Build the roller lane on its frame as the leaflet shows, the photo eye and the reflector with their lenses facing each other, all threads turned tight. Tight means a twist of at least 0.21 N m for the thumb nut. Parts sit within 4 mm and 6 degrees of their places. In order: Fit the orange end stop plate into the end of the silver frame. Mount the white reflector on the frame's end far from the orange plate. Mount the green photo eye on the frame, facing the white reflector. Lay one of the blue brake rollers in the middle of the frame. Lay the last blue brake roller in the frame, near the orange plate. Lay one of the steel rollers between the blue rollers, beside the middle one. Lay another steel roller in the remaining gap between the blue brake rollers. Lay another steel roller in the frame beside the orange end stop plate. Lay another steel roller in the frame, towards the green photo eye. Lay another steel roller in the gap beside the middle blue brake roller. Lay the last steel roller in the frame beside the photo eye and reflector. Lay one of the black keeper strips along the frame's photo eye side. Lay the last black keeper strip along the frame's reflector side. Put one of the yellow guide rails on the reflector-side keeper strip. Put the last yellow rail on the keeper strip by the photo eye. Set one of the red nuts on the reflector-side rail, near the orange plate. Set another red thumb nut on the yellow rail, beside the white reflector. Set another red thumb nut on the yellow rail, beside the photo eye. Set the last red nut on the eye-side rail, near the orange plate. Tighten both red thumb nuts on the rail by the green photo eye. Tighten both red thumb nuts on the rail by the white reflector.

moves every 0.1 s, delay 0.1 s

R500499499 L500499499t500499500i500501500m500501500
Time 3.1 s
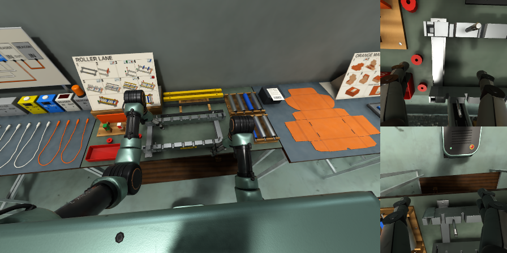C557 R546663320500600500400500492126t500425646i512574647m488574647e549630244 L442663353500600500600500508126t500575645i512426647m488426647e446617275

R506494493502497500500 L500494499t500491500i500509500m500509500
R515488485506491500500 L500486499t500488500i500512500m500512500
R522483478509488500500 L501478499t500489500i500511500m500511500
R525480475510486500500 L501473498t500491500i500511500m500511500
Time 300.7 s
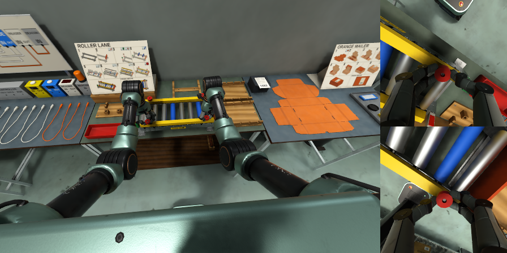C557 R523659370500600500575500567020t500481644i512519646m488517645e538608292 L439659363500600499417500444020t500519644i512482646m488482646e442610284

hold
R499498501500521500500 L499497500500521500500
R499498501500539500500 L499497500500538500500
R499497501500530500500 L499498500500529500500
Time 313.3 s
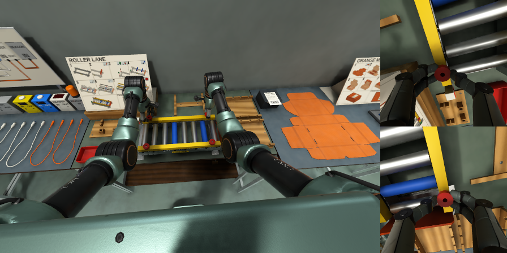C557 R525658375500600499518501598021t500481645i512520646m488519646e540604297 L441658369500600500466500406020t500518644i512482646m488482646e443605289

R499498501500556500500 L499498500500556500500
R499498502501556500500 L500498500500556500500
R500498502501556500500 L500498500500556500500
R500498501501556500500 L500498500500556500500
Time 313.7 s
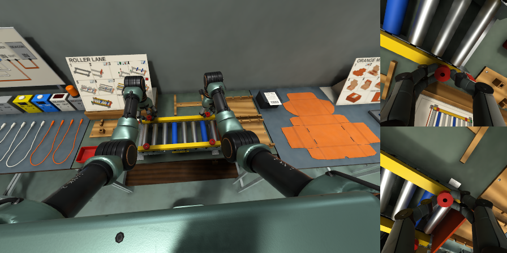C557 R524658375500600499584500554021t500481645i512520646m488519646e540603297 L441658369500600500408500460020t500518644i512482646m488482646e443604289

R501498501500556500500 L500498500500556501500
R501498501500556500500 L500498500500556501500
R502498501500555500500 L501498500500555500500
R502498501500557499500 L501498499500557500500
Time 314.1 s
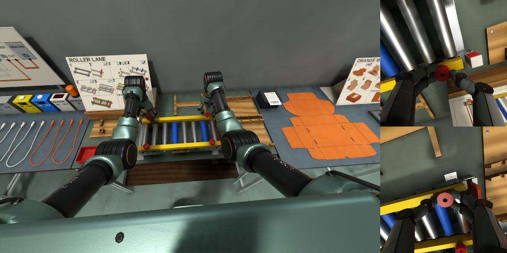C557 R524658375500600500597500475021t500481645i512520646m488519646e540603297 L441658369500600500408500540020t500518644i512482646m488482646e443604289

R502498500500557499500 L501498499501557500500
R502498500501553500500 L501498499501553500500
R502498499501532500500 L501498499500532500500
R502498499500513500500 L500498499500513501500
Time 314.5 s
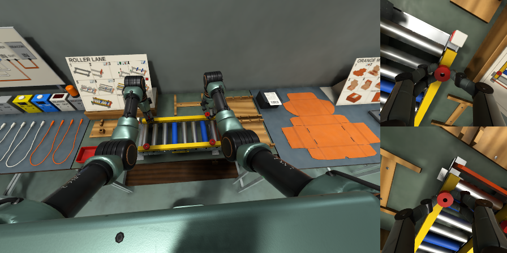C557 R524658376500600500549500413021t500482645i512520646m488519646e540603297 L441658369500600500465500594020t500518644i512482646m488482646e443604289

hold
hold
R502498499501497500500t500526487i500479492m500481492 L500498498500497500500t500476489i500520492m500520492
R502498499501495500500t500509497i500493498m500493498 L500498498500494500500t500491497i500507498m500507498
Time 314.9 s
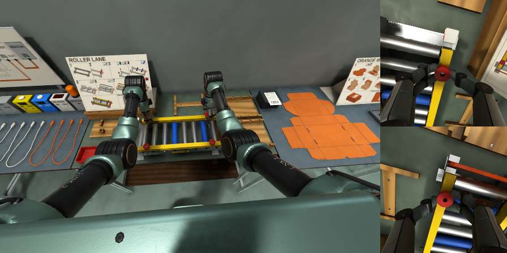C557 R524658376500600500539500408021t500481645i512520646m488519646e540603297 L441658370500600500476500597020t500518644i512482646m488482646e443604289

R502498499500493500500t500499500i500501500m500501500 L500498499501493500500t500501500i500499500m500499500
R502498499500490500500t500498500i500502500m500502500 L500498499501490500500t500502500i500498500m500498500
R501499498500473500500t500497500i500503500m500503500 L500498498500474500500t500503500i500497500m500497500
R500499498500455500500t500497500i500504500m500504500 L500498498500455500500t500503500i500497500
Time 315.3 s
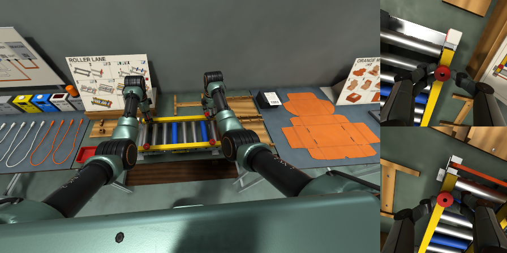C557 R525658376500600500547500412025t500479646i512522646m488521646e540603298 L441658370500600500466500594024t500521645i512480646m488479646e443604289

R499499498500446500500t500497500i500503500 L500499498500446500500m500498500
R499499498500444500500t500497500i500501500m500502500 L500500497500444500500
R500499497500445500500 L500499497500445500500
R500499497500444500500t500498500 L500499497500445500500t500501500i500499500m500499500
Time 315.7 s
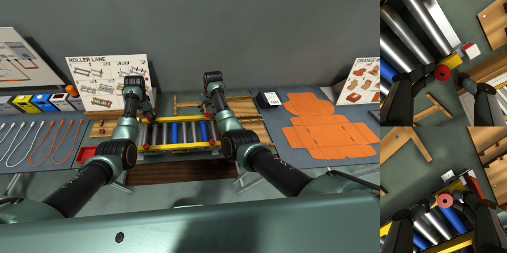C557 R524658376500600500594500466032t500476646i512525646m488525646e540603297 L440658369500600500412500548030t500523645i512477646m488477646e443604289

R500499497500444501500i500501500m500501500 L500499497500445500500t500502500m500499500
R500499497500444501500 L500499497500444500500t500502501i500498500
R501498497500445500500 L501499498500444500500t500502501m500499500
R501498498500444500500 L501499498500444500500m500499500
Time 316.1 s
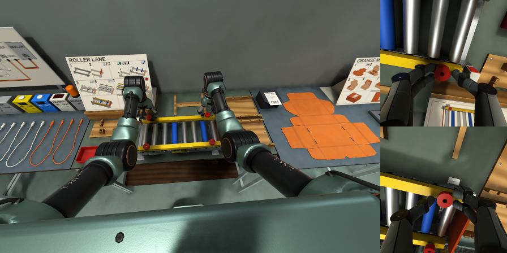C557 R524658375500600500589501546034t500474646i512525647m488525646e540603297 L440658369500600500405500468032t500525645i512476646m488476646e443605289

R501499498500444500500 L501498498500444500500t500501500
R501499498501444500500 L501498498500444500500
R501499498500444500500 L501499498500444500500
R501498499500444500500 L501499498500445500500
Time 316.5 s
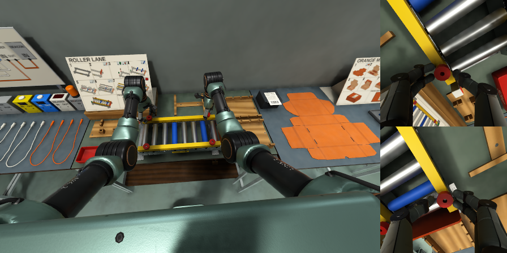C557 R524658375500600500526500596035t500474646i512526647m488525646e540604296 L441658369500600500459499409035t500526645i512475646m488475647e443605289

R502498499500444500500 L501499498500444500500
R502499499500444501500 L501499498501443500500
R501499499500445500500 L501499499501444500500
R501499499500445500500 L501499499500445500500
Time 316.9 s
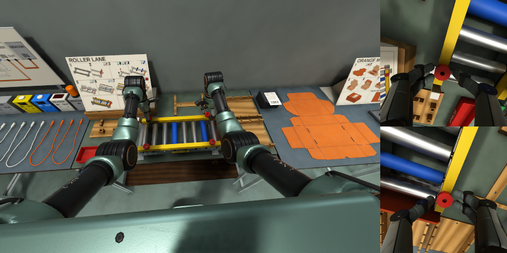C557 R525658375500600500447500585035t500474646i512526647m488525646e540604296 L441658368500600500539500408035t500526645i512475646m488475647e443605289

R501498499500444500500 L501498499500444500500
R501499499500444500500 L501498499500444500500
R500499499500445500500 L501499500500445500500
R500499500500445500500 L500499500500445500500
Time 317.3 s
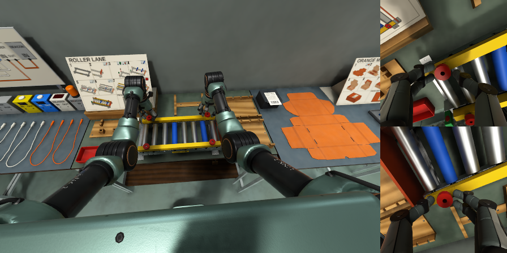C557 R525658375500600500402500519035t500474646i512526647m488525646e540604297 L441658369500600500594500467035t500526645i512475646m488475647e443605289

R500498500500444500500 L500499499500445500500
R500498499500443500500 L500498499501444500500
R500499499500444500500 L500498499501443500500
R500499499500445500500 L500499499500444500500
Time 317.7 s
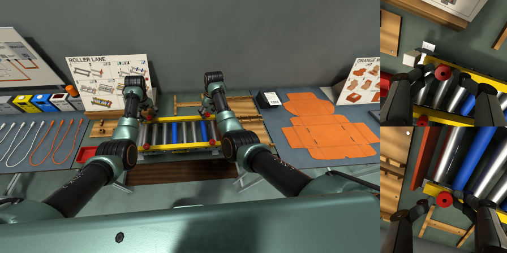C557 R525658376500600500419500441035t500474646i512526647m488525646e540603297 L441658369500600500589500546035t500526645i512475646m488475647e443605289

R500499499500445500500 L499499500500445500500
R499499499500447500500 L499499500500447500500
R499499499500466500500 L500499499500466500500
R500499498500487500500 L500498498500487500500
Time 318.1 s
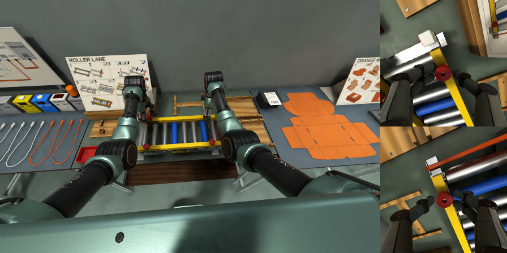C557 R525658376500600500486500401035t500474646i512526647m488525646e540603297 L441658369500600500529500596035t500526645i512475646m488475647e443604289

L500498498
hold
hold
hold
R500499499500502500500t500505500i500495500m500496500 L500499499500502500500t500495500i500504500m500505500
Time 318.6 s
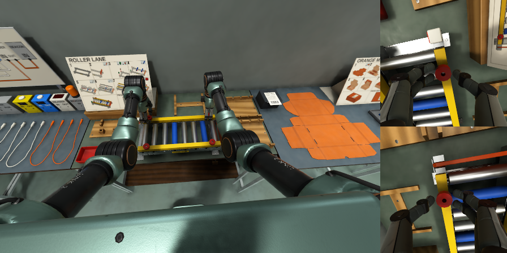C557 R525658376500600500497500400035t500474646i512526647m488525646e540603297 L441658369500600500518500598035t500526645i512475646m488475647e443604289

R500499499500504500500 L500499499500504500500
R500498499500505500500t500505500i500495500m500496500 L501499499500505500500i500504500m500505500
R501498498500505500500t500505500i500495500m500496500 L501499499500505500500t500495500i500504500m500505500
R501499498500504500500t500504500i500499500m500496500 L500499498500505500500t500501500i500504500m500505500
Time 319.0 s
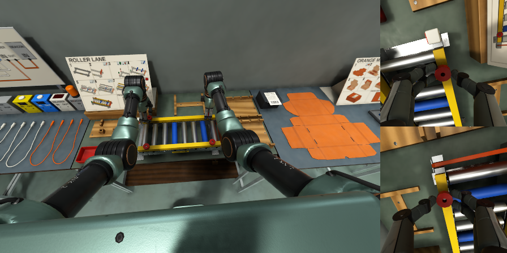C557 R525658376500600500492500400027t500478646i512522647m488522646e540603297 L441658369500600500523500597027t500523645i512478646m488479647e443604289

R500499498501508500500t500501500m500496501 L500498498500508500500t500501500i500501500m500501500
R501499498501525500500t500507497i500495498m500497499 L500499498500525500500t500487495i500509497m500509497
R501500498500544500500t500519492i500484495m500487496 L501499499500544500500t500473488i500518493m500518493
R501499498500553500500t500522490i500483494m500486494 L501499499501553500500t500465481i500526488m500526487
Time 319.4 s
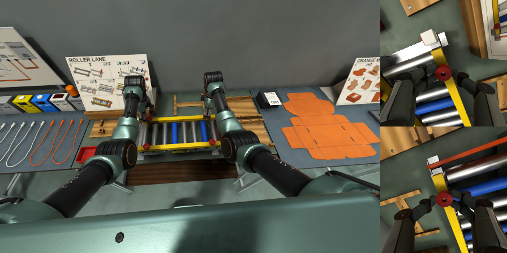C557 R525658376500600501473501404024t500479646i512521647m488520647e540603297 L441658369500600500541500591024t500522645i512480646m488481647e443604289

R501499498500556500500t500524490i500482494m500485494 L501498498501555500500
R501499497500556500500t500526487i500479492m500482492 L500498497500555500500t500471485i500524490m500525489
R501498497500556500500 L500498498500556500500t500472486i500523491m500524490
R500498497500556500500t500529485i500476490m500480491 L500498498500557500500t500477490i500518493m500519492
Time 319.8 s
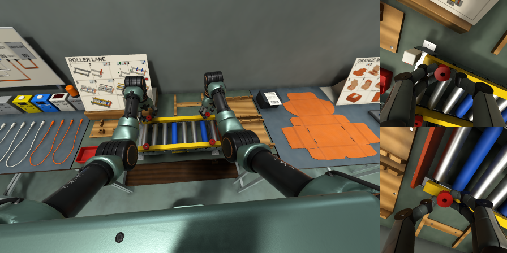C557 R525658376500600500412500452021t500481645i512520646m488518646e540603297 L441658369500600500594500535020t500519644i512481646m488482646e443604289

R500498497500555500500t500531483i500474489m500478490 L500498497501556500500t500474488i500521492m500522491
R500498497500555500500t500533481i500472488m500476489 L500498498500555500500t500471485i500523490m500524489
R499498497501555500500 L499498498500555500500i500523491m500523490
R499498497501556500500 L499498498500556499500t500477489i500518493m500519492
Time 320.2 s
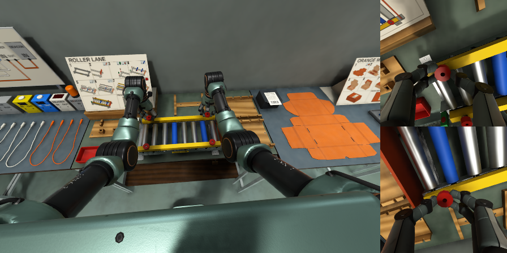C557 R525658375500600499405500531020t500482645i512520646m488518646e540603297 L441658369500600500589500455020t500519645i512481646m488482646e443605289

R498498498500555500500 L499498498500555499500t500474487i500521492m500521491
R498498498500556500500 L499498498500556500500t500477489i500518493m500519492
R498498498500556500500 L499498498500556500500t500474487i500521492m500521491
R498498499500557500500 L500498498500557500500t500477489i500518493m500519492
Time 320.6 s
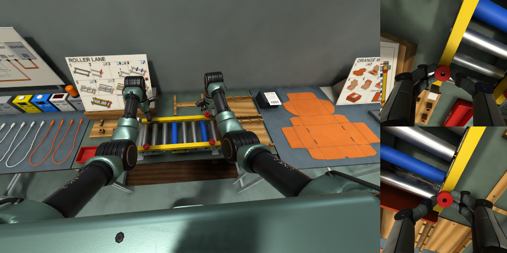C557 R525658375500600500458500591020t500482645i512520646m488518646e540604296 L441658369500600500528500404020t500519645i512481646m488482646e443605289

R498498499500556500500 L499498498500557500500t500474488i500521492m500522491
R499498499501555500500 L500498499500555500500t500471485i500523490m500524489
R499498500501555500500 L500498499500555500500t500476489i500519493m500520492
R499498500500555500500 L500498499500555500500t500477490i500518493m500519493
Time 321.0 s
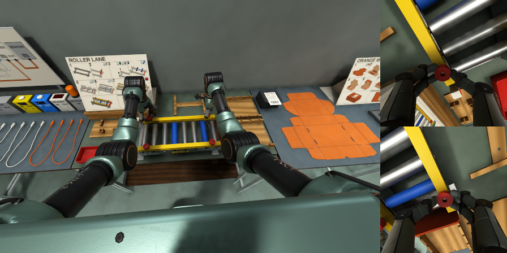C557 R525658375500600500539500592020t500482645i512520646m488518646e540604296 L441658369500600500448500415020t500519645i512481646m488482646e443605289

R499498500500557500500 L500498499500557500500
R500498500500556500500 L500498499500556500500m500519492
R500498500500555500500 L500498499500555500500t500474488i500521492m500522491
R500498501500556500500 L500498499500556500500t500477489i500518493m500519492
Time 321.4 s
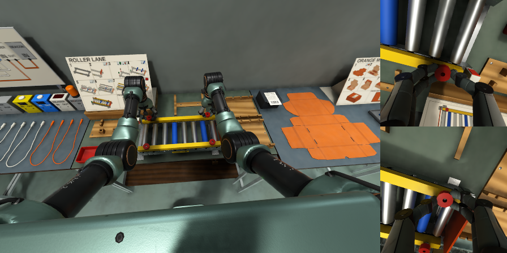C557 R524658375500600500594500535020t500482645i512520646m488518646e540604296 L441658369500600500402500479021t500519645i512481646m488482646e443605289

R501498500500555500500 L500498499500555501500t500474488i500521492m500522491
R501498500500556500500 L500498499500556501500t500477490i500518493m500519492
R501498500500557500500 L500498499500557500500
R502498500501557500500 L500498499500557500500
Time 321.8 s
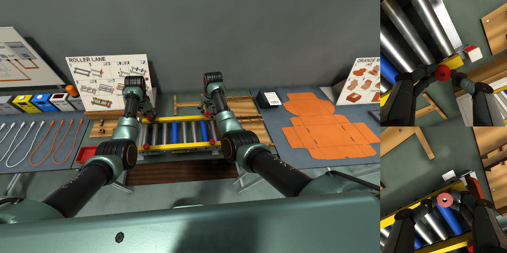C557 R524658375500600500590500456020t500482645i512520646m488518646e540603297 L441658369500600500418500557020t500519645i512481646m488482646e443604289

R502498499501552500500 L500498498500552500500
R502498499500533500500 L500498498501533500500t500474487i500521491m500522490
Lt500471485i500523490m500524489
L500498498t500468482i500526488m500527487
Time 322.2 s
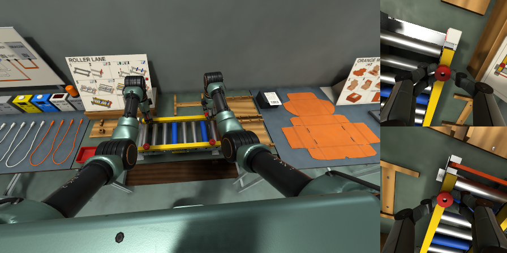C557 R524658376500600500540500409020t500482645i512520646m488518646e540603297 L441658369500600500474500597020t500519645i512481646m488482646e443604289

hold
Rt500525488i500478492m500481492 Lt500475488i500520492m500520491
R501498498500497500500t500509497i500492498m500493498 L500498498500498500500t500491497i500507498m500507498
R501498498500495500500t500499500i500501500m500501500 L500498498500495500500t500501500i500499500m500499500
R501498498501494500500t500498500i500502500m500502500 L500498498500494500500t500502500i500498500m500498500
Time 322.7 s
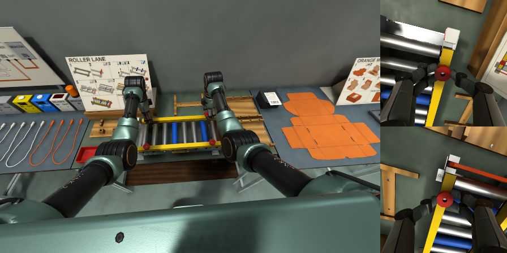C557 R524658376500600500540500408021t500481645i512520646m488518646e540603297 L441658369500600500475500597021t500519645i512481646m488482646e443604289

R501499498501490500500t500497500i500503500m500503500 L500498499500490500500t500503500i500497500m500497500
R500499498500473500500t500497500i500504500m500504500 L500498498500474500500t500503500i500496500m500496500
R500499498500455500500i500503500 L500499498500456500500t500503500
R500499498500446500500i500501500 L500499498500446500500i500498500
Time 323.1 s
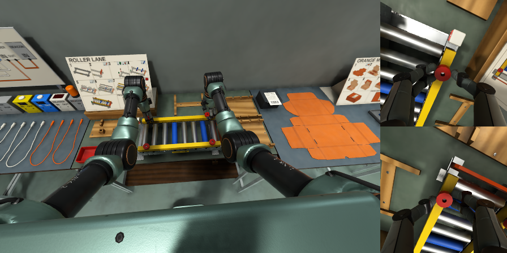C557 R525658376500600500558500419028t500478645i512524647m488521646e540603297 L441658369500600500455500589028t500523645i512478646m488479646e443604289

R500499498500444500500t500499500 L500499498500444500500m500498500
R499498498500445500500t500498500m500501500 L500499498500445500500t500501500i500499500m500498500
R500499497500444500500t500498500m500501500 L500499497500443500500t500501500
R500499497500444500500t500498500i500501500m500502500 L500499497500444500500
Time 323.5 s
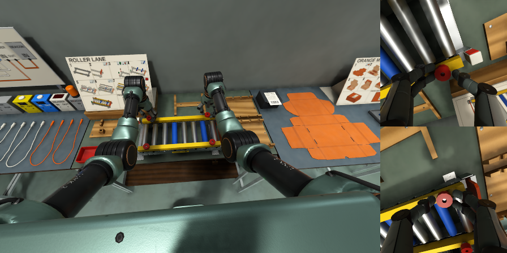C557 R524658376500600500599500486031t500476645i512525647m488524646e540603297 L441658369500600500404500530032t500525645i512476646m488476646e443604289

R501499497500444500500 L500499497500444500500t500501500
R501498498500444500500 L501499498500444500500
R501499498500445500500 L501499498500445500500
R501499498500444500500 L501498498500445500500
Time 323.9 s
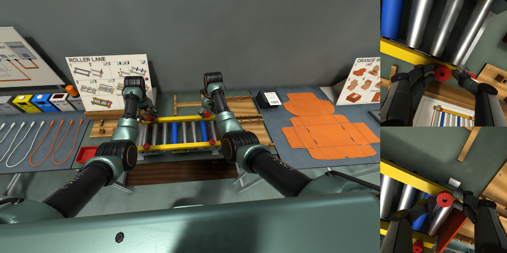C557 R524658375500600500578500563034t500474645i512526647m488525646e540604297 L441658369500600500414500450034t500526645i512475646m488475647e443605289

R501499498500444500500 L501498498500444500500
R501498498500445500500 L501499498500444500500
R501498498500444500500 L501499498500444500500
R501499499500444500500 L501499499500444500500
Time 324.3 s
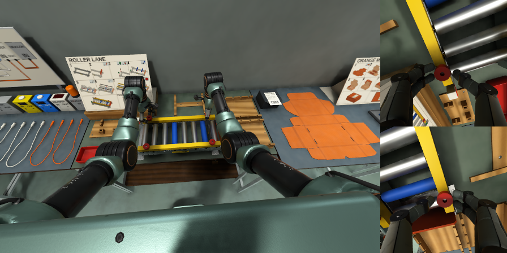C557 R525658375500600500507500600035t500474645i512526647m488526646e540604296 L441658368500600500478500403034t500526645i512475646m488475647e443605289

R501499499500445500500 L501499499500445500500
R501499499500443500500 L501499499500443500500
R501499499500444500500 L501498499501444500500
R501499499500445500500 L501498499501445500500
